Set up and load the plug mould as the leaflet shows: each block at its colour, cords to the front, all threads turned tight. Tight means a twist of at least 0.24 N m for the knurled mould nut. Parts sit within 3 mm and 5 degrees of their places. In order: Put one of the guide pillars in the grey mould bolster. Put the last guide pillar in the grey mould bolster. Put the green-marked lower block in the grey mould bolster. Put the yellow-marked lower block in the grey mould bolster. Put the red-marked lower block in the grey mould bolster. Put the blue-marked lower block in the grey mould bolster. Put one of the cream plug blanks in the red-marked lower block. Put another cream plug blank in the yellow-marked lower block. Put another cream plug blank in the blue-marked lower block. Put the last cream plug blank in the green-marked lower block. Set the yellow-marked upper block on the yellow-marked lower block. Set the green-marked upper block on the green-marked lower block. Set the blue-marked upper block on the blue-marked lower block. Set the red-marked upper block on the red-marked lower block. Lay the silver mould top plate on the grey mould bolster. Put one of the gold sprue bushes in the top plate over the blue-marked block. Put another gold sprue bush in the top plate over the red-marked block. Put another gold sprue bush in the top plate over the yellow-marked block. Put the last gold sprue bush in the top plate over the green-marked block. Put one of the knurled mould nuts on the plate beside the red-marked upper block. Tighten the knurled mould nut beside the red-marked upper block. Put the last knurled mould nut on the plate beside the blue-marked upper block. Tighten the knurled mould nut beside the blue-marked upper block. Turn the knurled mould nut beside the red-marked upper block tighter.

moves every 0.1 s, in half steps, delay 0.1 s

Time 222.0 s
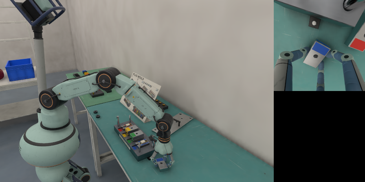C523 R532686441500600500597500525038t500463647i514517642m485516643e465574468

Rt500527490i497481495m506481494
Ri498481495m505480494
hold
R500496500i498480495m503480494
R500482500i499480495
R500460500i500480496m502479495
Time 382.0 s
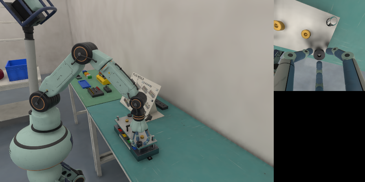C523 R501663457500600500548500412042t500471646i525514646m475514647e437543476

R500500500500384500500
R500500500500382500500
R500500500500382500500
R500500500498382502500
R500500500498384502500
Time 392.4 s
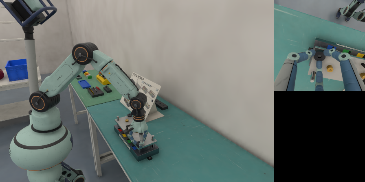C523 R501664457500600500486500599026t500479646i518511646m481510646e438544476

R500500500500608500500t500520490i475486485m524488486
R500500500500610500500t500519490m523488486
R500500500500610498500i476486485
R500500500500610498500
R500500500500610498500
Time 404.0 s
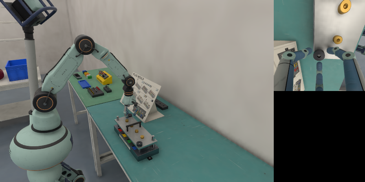C523 R485664534500600500400500498048t500468647i528516647m472516647e428538511

hold
Rt500507500i494497500m506497500
Rt500513500i489494500m511494500
Rm511494500
Rt500505498i494497498m506496498
Rt500508495i490495494m510494494
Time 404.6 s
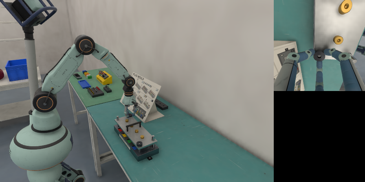C523 R485664534500600500400500497029t500477648i519511647m480512647e428539511

Rt500513493i485492491m516490490
Rt500514494i485492492
Rt500514494m516491492
Ri485492493
hold
Rm516491491
R500498500500504500500t500517492i482489490m520489489
R500498500500524500500t500524487i474485482m527484481
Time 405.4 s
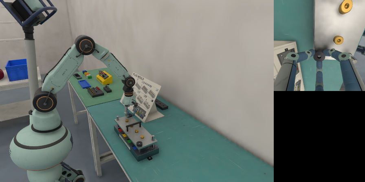C523 R485664534500600500400500498027t500478646i518510645m481511646e428539511

R500498500500550500500t500524487i473484481m528483480
R500498500500574500500t500518491i478489487m521485486
R500498500500590500500t500516493i480493490m518485489
R500498500500598500500m517484489
R500498500500600500500i479494489
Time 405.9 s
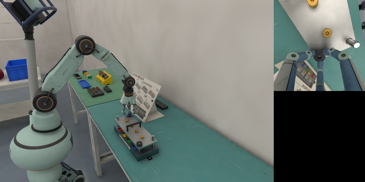C523 R485664534500600500423500564026t500479646i519508645m483513645e429539511

R500498500500600500500m517483488
R500498500502602500500i478494489
R500498500502600500500m517483488
R500498500500598500500t500516492m517483488
R502498500500600500500t500518491i476492487m520481486
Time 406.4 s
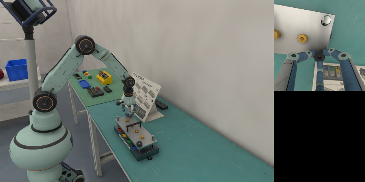C523 R485664534500600500507500600026t500479646i518508645m482512645e429539511

R502498500500600500500t500521489i473491484m523479483
R502498500500600500500t500523487i470489481m526478480
R502498500500598500500
R502498498500586500500i470490481
R502498498500572500500m525477480
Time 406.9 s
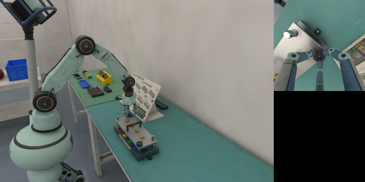C523 R485664534499600500579500562025t500480645i518508645m482512645e429539511

R502498498500566498500
R502498498500566498500
R502498498502564500500
R502498498502564500500
R500498498500566500500i470491482
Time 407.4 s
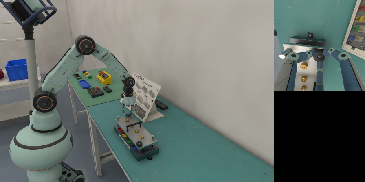C523 R485664534500600501600500498025t500480645i518508645m482512645e429539511

R500498498500564500500
R500498496500546500500
R500498496500530500500i469492482m525476480
R500498498500524500500
R500498496500522500500
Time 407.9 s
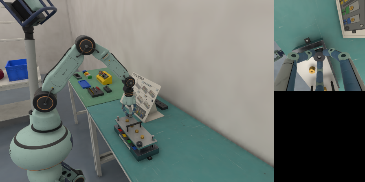C523 R485664534500600500592500461025t500480645i518508645m482512645e429539511

R500498496500522500500
R500498496500522500500
R500498496500522500500i469493482m525476479
R498498496500520500500
R498498496500520500500
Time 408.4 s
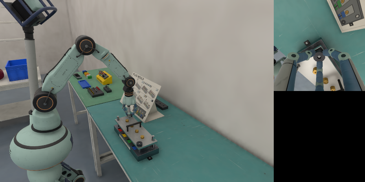C523 R485664534500600501582500443025t500479645i518509645m482511645e429539511

R498498496500522500500
R498498496500522500500
R498498496500522500500
R498498496500522500500
R498498496500522500500
